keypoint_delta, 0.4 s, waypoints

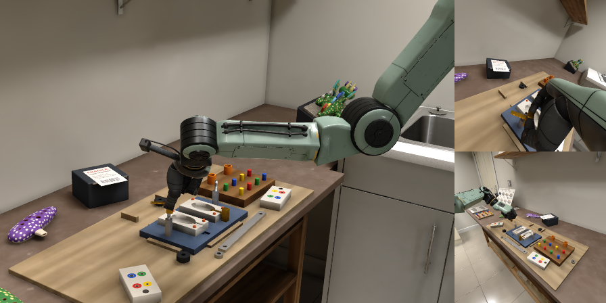R -101 557 1208, -26 96 10, 13 -7 99, 3, tips 22 39 128, 24 68 131, 8 54 76, -14 52 68. Base. Camera 1477, 2 33 94, 100 -5 0

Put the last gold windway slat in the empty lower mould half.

R563527523511500532525501518t501508497i502493496m500500500r500500500 B499500500
